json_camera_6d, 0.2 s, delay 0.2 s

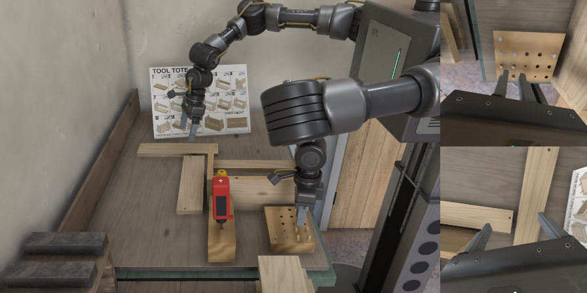R -123 -55 1284, -24 87 42, -36 -49 79, 98. L 216 191 930, -1 86 51, 18 -50 85, 22. Base. Camera 741, 1 -86 -51
{"right": {"position": [-0.123, -0.055, 1.284], "rotation": [-0.899, -0.040, -0.437, -0.365, -0.485, 0.795], "gripper": 0.098}, "left": {"position": [0.216, 0.191, 0.930], "rotation": [-0.983, -0.097, 0.154, 0.182, -0.499, 0.847], "gripper": 0.022}, "base": [0.000, 0.000, 0.000]}

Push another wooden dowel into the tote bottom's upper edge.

{"right": {"position": [-0.138, -0.045, 1.347], "rotation": [-0.952, -0.254, -0.170, -0.019, -0.506, 0.862], "gripper": 0.098}, "left": {"position": [0.215, 0.193, 0.932], "rotation": [-0.983, -0.097, 0.153, 0.181, -0.498, 0.848], "gripper": 0.022}, "base": [0.000, 0.000, 0.000]}
